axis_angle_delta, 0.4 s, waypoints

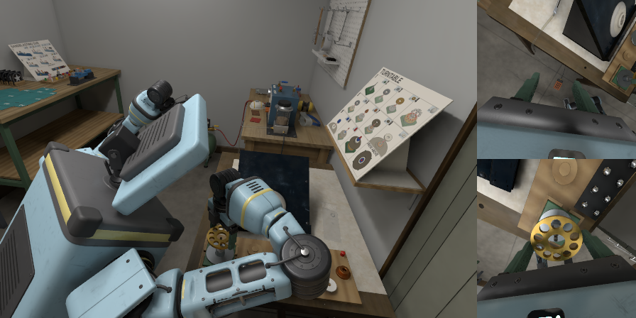R 392 -117 122, -1 0 -100, -4 -100 0, 94. L 484 272 280, 38 -19 -91, -42 -91 1, 65. Base. Camera 26 -570 756, 58 64 -51, 77 -63 8

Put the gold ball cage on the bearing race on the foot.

right position: -0.2 0.1 -4.4; rotation: 0.55 0.33 0.77 0.2; gripper: 8.5
left position: 0.0 0.0 0.0; rotation: -0.79 -0.61 -0.04 0.2
base: 0.0 0.0 0.0
